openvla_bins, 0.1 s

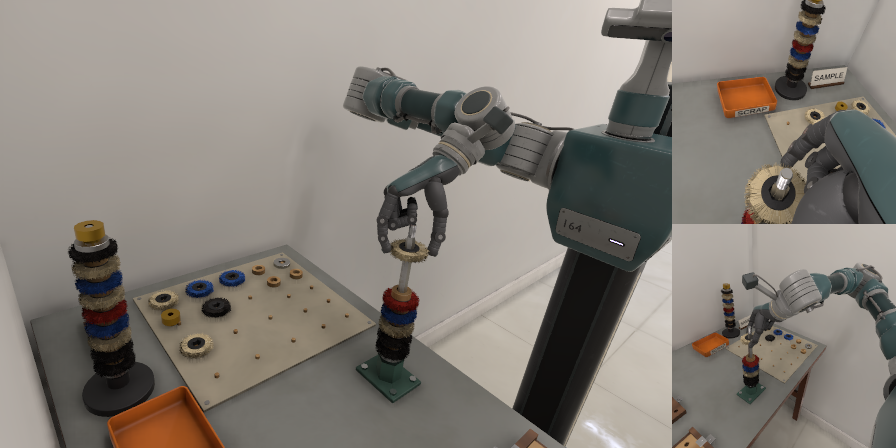R 107 31 622, -6 100 1, -100 -6 -2, 34, tips 16 13 124, 15 80 125, 6 45 64, -10 42 57, -22 41 52. Base. Camera 535, 8 -90 -43

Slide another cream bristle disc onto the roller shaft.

127 140 134 128 128 128 50 128 128 128 128 128 128 128 128 128 128 128 128 128 128 128 128 128 128
